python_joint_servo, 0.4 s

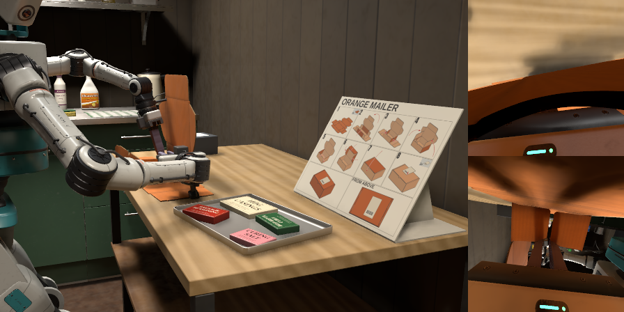R joints 22 51 -34 88 145 -65 83, 456 -139 903, 11 99 -4, -99 11 -1, 15. L joints 99 25 -109 92 93 -58 59, 525 39 853, 18 -23 -96, -16 -97 20, 0. Torso joints 317. Base. Camera -113 -1413 1169, 53 83 -19, 84 -54 0
right.servo_j([0.390, 0.893, -0.598, 1.530, 2.533, -1.132, 1.456])
right.gripper.move(0.015)
left.servo_j([1.720, 0.428, -1.901, 1.602, 1.622, -1.013, 1.029])
left.gripper.move(0.000)
torso.move(0.317)
base.move(0.000, 0.000, 0.000)

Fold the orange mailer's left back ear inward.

right.servo_j([0.386, 0.885, -0.607, 1.507, 2.520, -1.137, 1.444])
right.gripper.move(0.018)
left.servo_j([1.775, 0.746, -1.915, 1.826, 1.679, -0.998, 0.901])
torso.move(0.320)
